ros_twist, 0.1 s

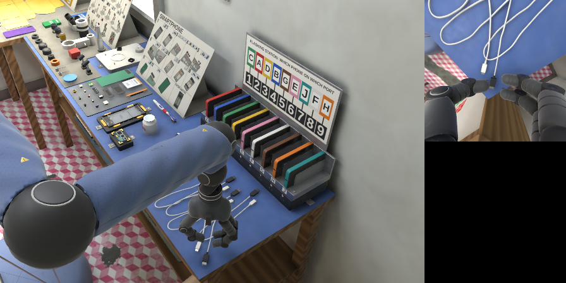R 500 -676 56, -4 -3 -100, 76 -65 -1, 20, tips 0 -22 158, 15 21 160, -15 21 160. Base. Camera 107 -1206 1001, 45 60 -66, 81 -59 1

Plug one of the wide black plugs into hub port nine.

twist: {linear: {x: -0.016, y: -0.012, z: -0.070}, angular: {x: -0.02, y: 0.00, z: -0.38}}
gripper: {position: 0.021}
thumb: {thumb_x: 0.000, thumb_y: 0.000, thumb_z: 0.000}
index: {index_x: 0.000, index_y: 0.000, index_z: 0.000}
middle: {middle_x: 0.000, middle_y: 0.000, middle_z: 0.000}
cmd_vel: {linear: {x: 0.000, y: 0.000}, angular: {z: 0.00}}
